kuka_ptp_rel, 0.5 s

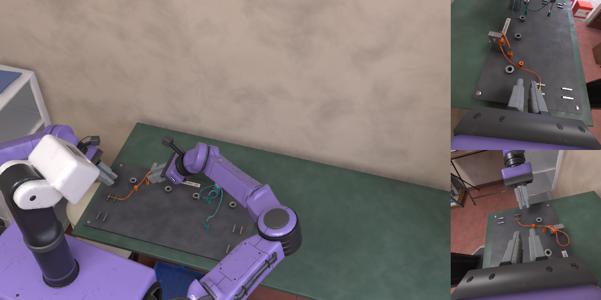R joints 102 29 71 91 130 48 -72, 512 60 134, -6 76 -65, 100 8 0, 18. L joints 67 71 100 102 104 67 -86, 500 220 52, 9 -70 -71, -99 -12 -1, 14. Torso joints 640. Base. Camera -241 -426 1196, 65 23 -73, 37 -93 4

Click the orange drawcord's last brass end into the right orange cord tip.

R: PTP_REL {A1 -0.03, A2 -0.01, A3 0.01, A4 -0.05, A5 0.01, A6 0.03, A7 -0.05}
L: PTP_REL {A1 -2.48, A2 2.05, A3 -2.08, A4 4.78, A5 -0.14, A6 -5.64, A7 2.36}
